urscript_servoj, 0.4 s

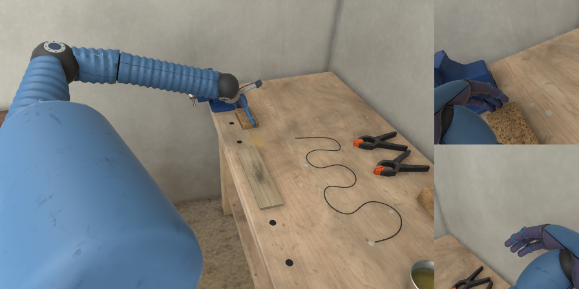R joints 65 57 -29 110 62 -64 75, 802 -326 280, 35 67 -65, 92 -36 13, 116, tips 15 -27 139, 23 111 142, 6 111 142, -11 112 137. L joints 117 44 -122 96 55 -56 123, 916 283 34, 32 -31 -90, -70 -72 0, 116, tips 15 27 139, 23 -111 142, 6 -112 142, -11 -111 138. Torso joints 232. Camera 28 -204 704, 63 46 -63, 56 -83 -4
servoj([1.1348, 0.9934, -0.5019, 1.9278, 1.0790, -1.1242, 1.3057]) # right
rq_move(0) # right
set_thumb([0.015, -0.027, 0.139]) # right
set_index([0.023, 0.111, 0.142]) # right
set_middle([0.006, 0.111, 0.142]) # right
set_ring([-0.011, 0.112, 0.137]) # right
servoj([2.0500, 0.7718, -2.1235, 1.6691, 0.9582, -0.9830, 2.1431]) # left
rq_move(0) # left
set_thumb([0.015, 0.027, 0.139]) # left
set_index([0.023, -0.111, 0.142]) # left
set_middle([0.006, -0.112, 0.142]) # left
set_ring([-0.011, -0.111, 0.138]) # left
set_torso([0.232])

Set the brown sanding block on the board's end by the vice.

servoj([1.1316, 0.9951, -0.5016, 1.9277, 1.0790, -1.1220, 1.3054]) # right
servoj([2.0415, 0.7662, -2.1357, 1.6639, 0.9481, -0.9696, 2.1556]) # left
set_thumb([0.015, 0.026, 0.139]) # left
set_torso([0.233])
